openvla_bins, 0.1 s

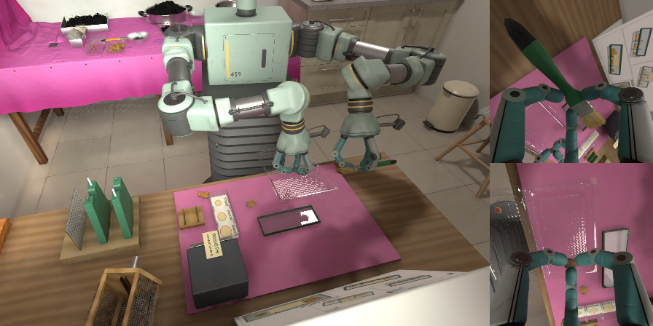R 149 24 874, 14 78 61, -35 62 -70, 14, tips 0 -15 132, 13 7 132, -13 7 132. L 301 17 775, 8 97 21, 25 19 -95, 30, tips 0 25 132, 18 -11 130, -21 -12 132. Base. Camera 688, 1 -74 -67

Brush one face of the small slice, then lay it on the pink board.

121 126 120 121 126 117 0 128 128 128 128 128 128 128 128 128 128 128 128 128 128 128 27 128 128 128 128 128 128 128 128 128 128 128 128
